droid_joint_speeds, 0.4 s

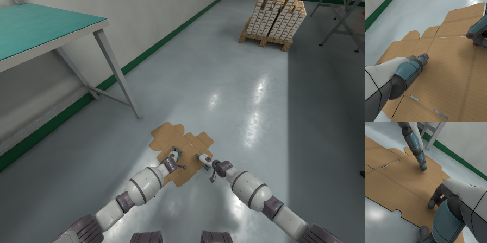R joints 49 32 -45 78 43 -16 -19, 608 -154 4, 10 7 -99, 77 63 12, 30, tips 24 22 134, 25 91 135, 8 55 93. L joints 52 20 -49 81 -6 -52 55, 606 63 7, -15 1 -99, -99 1 15, 37, tips 73 -128 92, 37 -177 119, 6 -192 122. Torso joints 87. Base. Head 0 55. Camera 319 0 997, 57 0 -82, 0 -100 0

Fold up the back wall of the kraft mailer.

[-0.02, 0.07, -0.03, 0.08, 0.05, 0.10, 0.00, 0.89, 0.002, 0.005, -0.004, 0.000, 0.000, 0.000, 0.000, 0.000, 0.000, 0.00, 0.00, 0.00, 0.00, 0.00, 0.00, 0.00, 0.82, 0.000, 0.000, 0.000, 0.000, 0.000, 0.000, 0.001, 0.004, 0.003, 0.000, 0.000, 0.000, 0.000, 0.00, 0.00]
